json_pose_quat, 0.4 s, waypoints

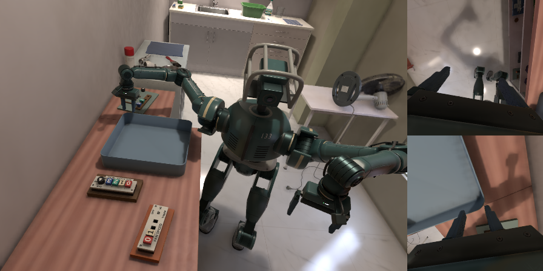R 90 -665 909, 1 0 -100, 22 -97 0, 43. L 418 270 1045, 0 0 -100, 0 -100 0, 110. Base. Camera 932 85 1630, -74 -27 -62, -42 90 12
{"right": {"position": [0.090, -0.665, 0.909], "rotation": [0.001, 0.994, 0.112, 0.004], "gripper": 0.043}, "left": {"position": [0.418, 0.270, 1.045], "rotation": [0.000, 1.000, 0.001, 0.000], "gripper": 0.110}, "base": [0.000, 0.000, 0.000]}

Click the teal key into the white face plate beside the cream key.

{"right": {"position": [-0.050, -0.711, 0.907], "rotation": [0.001, 0.994, 0.108, 0.000]}}
